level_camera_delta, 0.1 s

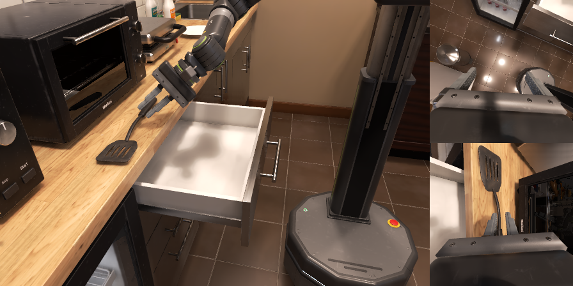R -180 362 716, -77 59 -24, -63 -77 9, 17. L 379 258 365, -39 92 -1, -5 -1 100, 110. Camera 565, -1 55 84, 100 2 0

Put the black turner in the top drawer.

R495504499501500501500 L500500500500500500500
